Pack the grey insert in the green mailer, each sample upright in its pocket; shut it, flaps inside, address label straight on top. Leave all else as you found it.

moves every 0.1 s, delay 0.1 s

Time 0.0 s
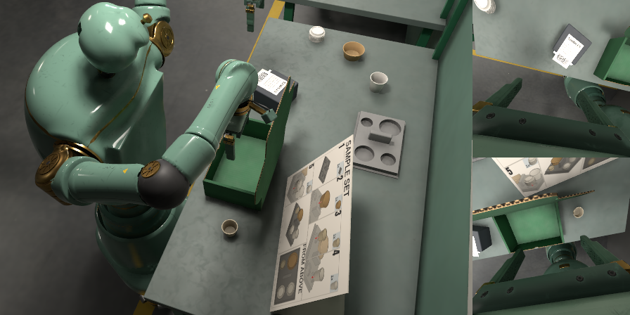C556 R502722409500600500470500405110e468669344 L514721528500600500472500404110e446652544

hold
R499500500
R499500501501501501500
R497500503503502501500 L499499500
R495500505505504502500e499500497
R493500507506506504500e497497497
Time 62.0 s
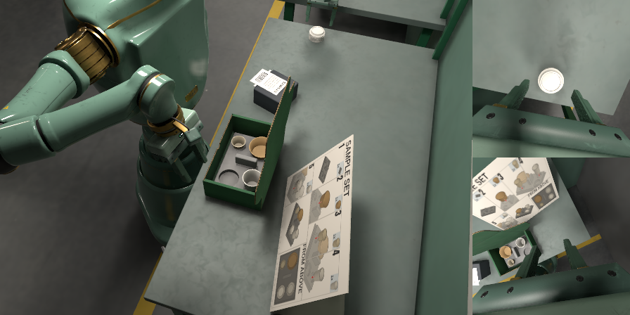C556 R479696368529594482446500416049e395654354 L579775591495598483404500528083e525678592

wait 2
L500500500
hold
L500501499
L498507496
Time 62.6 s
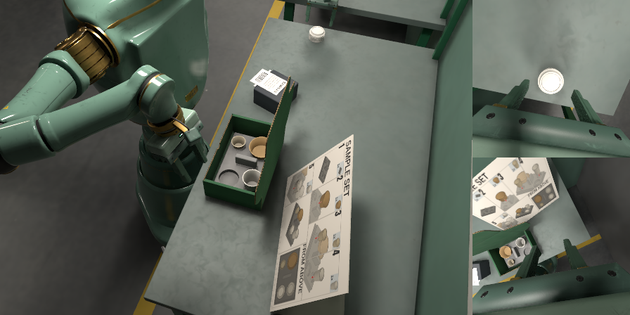C556 R479696368529594482446500416049e395654354 L579775590495598483404500528083e525678592

L497514493
L498519495
L500521499
L499521500
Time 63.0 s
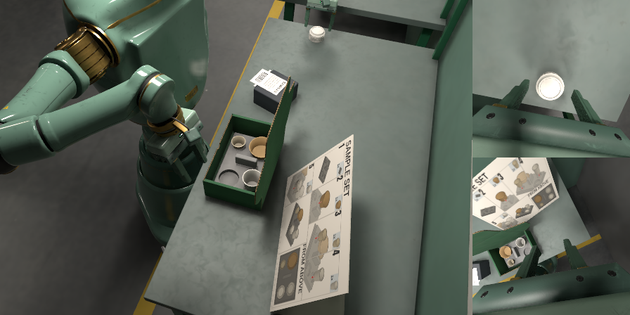C556 R479696368529594482446500416049e395654354 L579780588495598483404500528083e526680591

L500517500
L500509500
L500503500
hold
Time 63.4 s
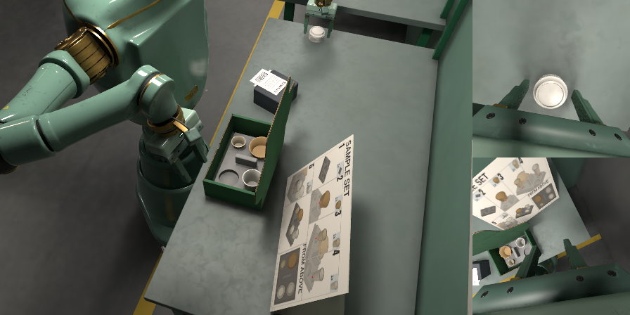C556 R479696368529594482446500416049e395654354 L579787588495598483404500528083e529685588

L499499500500501500474
L500499500
hold
hold
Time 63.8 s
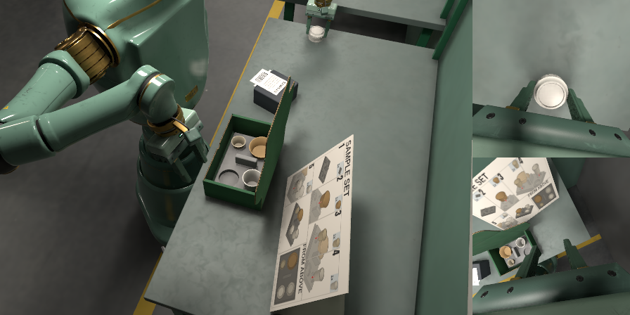C556 R479696368529594482446500416049e395654354 L579787588495598483404500529061e528685588

hold
L499500500500499500496
hold
hold
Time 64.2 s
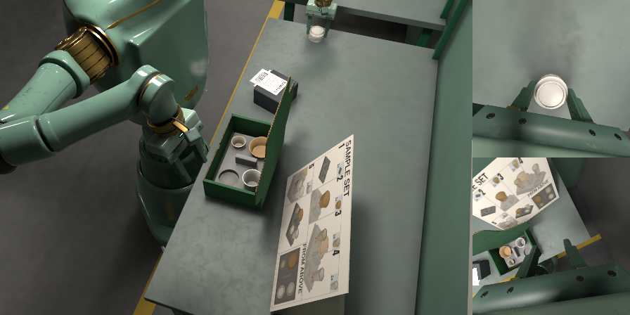C556 R479696368529594482446500416049e395654354 L578787588495598483404500528060e528685588

hold
L502488497
L506477491
L516475479501498499500
L523479465502496500500
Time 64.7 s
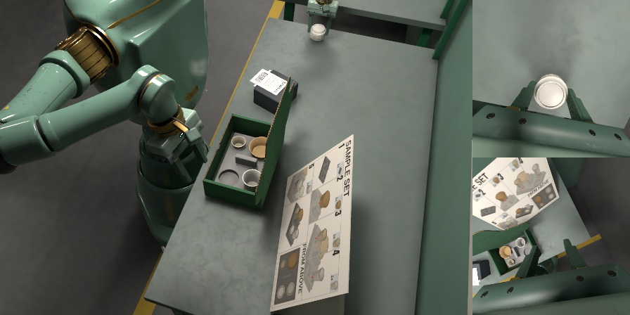C556 R479696368529594482446500416049e395654354 L580783587495598483404500528060e527682589

L524482455502496500500
L519483452502496500500
L509485450501496499500
L501485449501496499500
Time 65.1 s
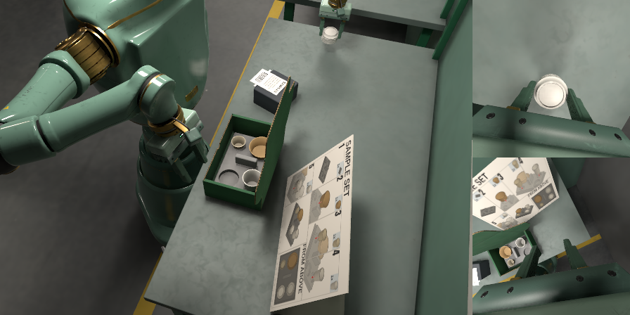C556 R479696368529594482446500416049e395654354 L589775570496599486403500523060e531682587

L495486448502493500500
L492488448503491500500
L489489449504490500500
L486489450504490500500e510500489
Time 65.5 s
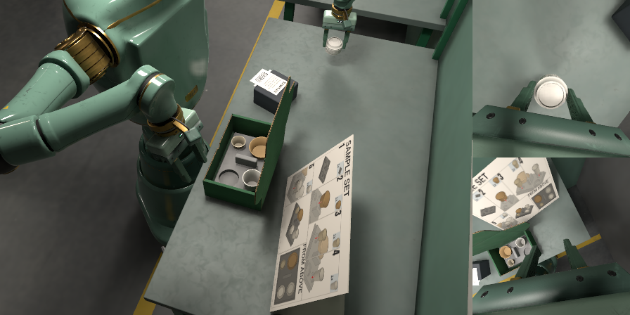C556 R479696368529594482446500416049e395654354 L588769548499599490401500514060e533681585

L485489451503491500500e513499486
L485490455502493500500e513501485
L488493466502495501500
L492495478501496501500
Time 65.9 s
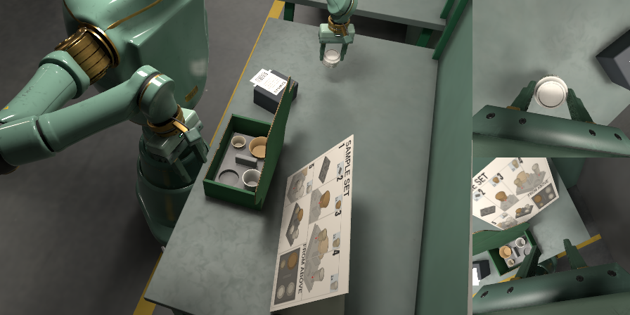C556 R479696368529594482446500416049e395654354 L582765527500600495400500501060e537681579

L496498489500498500500
hold
hold
hold
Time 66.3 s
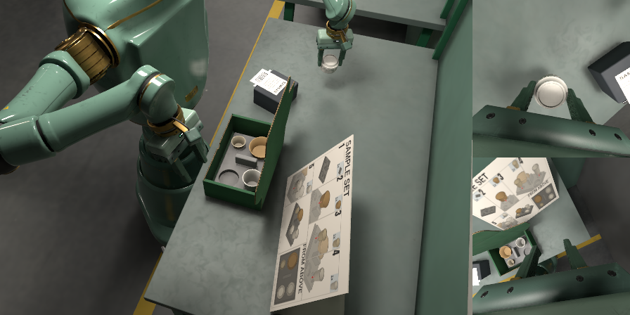C556 R479696368529594482446500416049e395654354 L580763521500600496400500498060e539682577

hold
L500499501
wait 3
B499498502
B495494509
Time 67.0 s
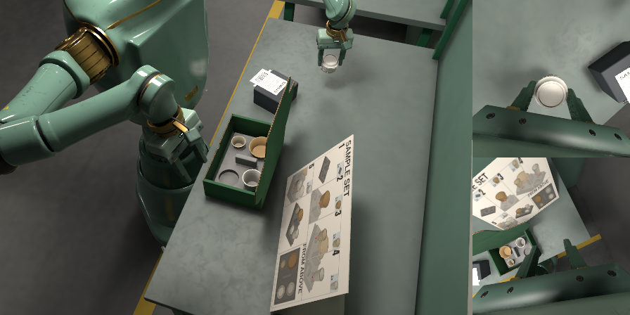C556 R479696368529594482446500416049e395654354 L580763521500600496400500497060e539682577

B490488518
B485481526
L498498500 B481474534
R498500499 B477469542
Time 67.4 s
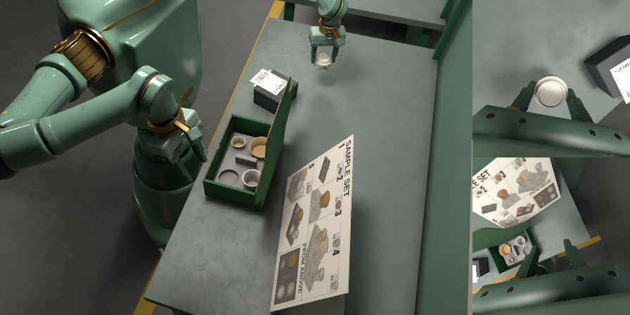C556 R479696369530594483450500413049e396654350 L572764526500600496400500493060e529682580

B474466547
B472463550
B472461552
B472461552
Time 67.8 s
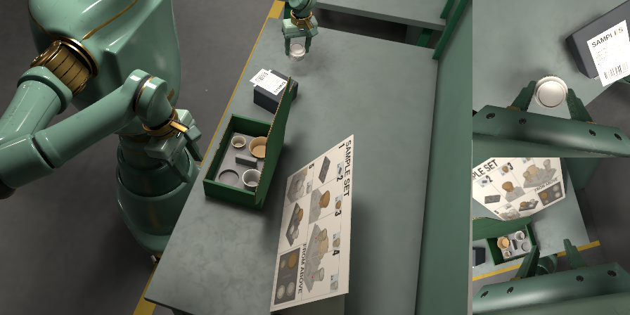C556 R478696369532594488464500407049e399654336 L545763539501600496403500477060e490682586

B473463550
B475467545
B478471540
B481476533
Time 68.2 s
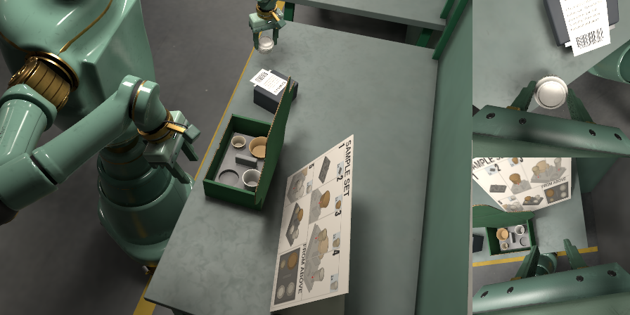C556 R476696369533594492476500403049e402654328 L522763546502600496406500465060e466682586

B486482525
B491489515
hold
hold
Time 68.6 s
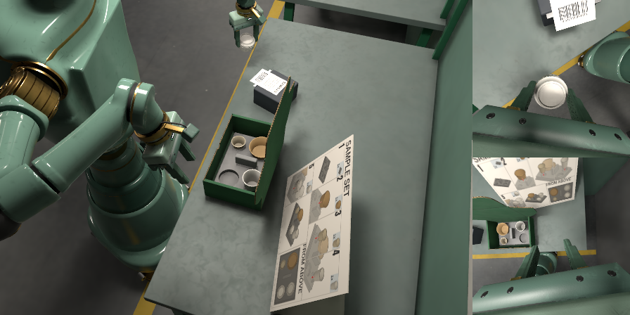C556 R475696369534594495484500401049e405654323 L507763549502600496409500458060e448682584

hold
hold
hold
hold
